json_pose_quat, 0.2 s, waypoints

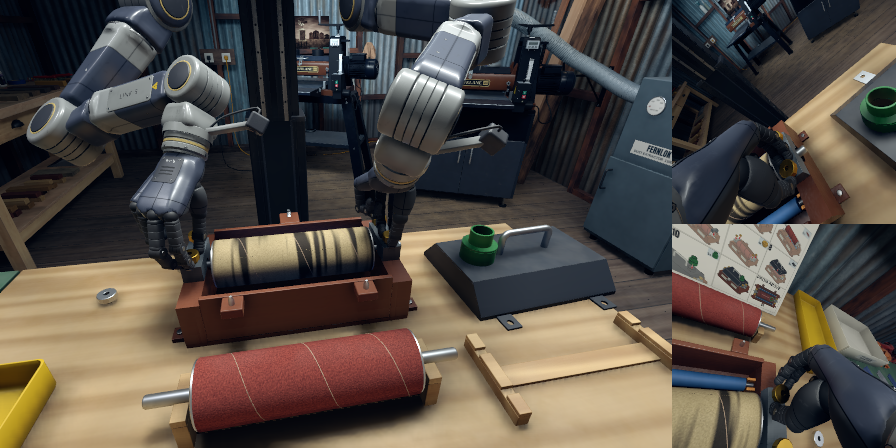R 482 -143 117, 0 1 -100, 91 -41 0, 22, tips 15 27 125, 24 64 126, 6 66 125, -10 40 66, -21 39 59. L 482 155 118, 1 0 -100, 100 -6 1, 19, tips 14 -31 124, 24 -65 125, 6 -64 125, -10 -40 63, -21 -39 57. Base. Camera 931 -13 397, -86 16 -48, 18 98 0
{"right": {"position": [0.482, -0.143, 0.117], "rotation": [0.003, -0.841, -0.541, -0.003], "gripper": 0.022, "thumb": [0.015, 0.027, 0.125], "index": [0.024, 0.064, 0.126], "middle": [0.006, 0.066, 0.125], "ring": [-0.010, 0.040, 0.066], "little": [-0.021, 0.039, 0.059]}, "left": {"position": [0.482, 0.155, 0.118], "rotation": [0.001, 0.727, 0.687, 0.004], "gripper": 0.019, "thumb": [0.014, -0.031, 0.124], "index": [0.024, -0.065, 0.125], "middle": [0.006, -0.064, 0.125], "ring": [-0.010, -0.040, 0.063], "little": [-0.021, -0.039, 0.057]}, "base": [0.000, 0.000, 0.000]}

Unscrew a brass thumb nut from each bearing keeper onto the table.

{"right": {"position": [0.480, -0.144, 0.118], "rotation": [0.002, -0.692, -0.722, 0.002], "gripper": 0.004, "thumb": [0.016, 0.044, 0.120], "index": [0.023, 0.057, 0.123], "middle": [0.006, 0.058, 0.122], "ring": [-0.010, 0.040, 0.063], "little": [-0.021, 0.039, 0.057]}, "left": {"position": [0.482, 0.155, 0.119], "rotation": [0.004, 0.546, 0.838, 0.005], "gripper": 0.004, "thumb": [0.017, -0.045, 0.119], "index": [0.023, -0.057, 0.123], "middle": [0.005, -0.055, 0.122], "ring": [-0.010, -0.040, 0.060], "little": [-0.020, -0.040, 0.055]}}
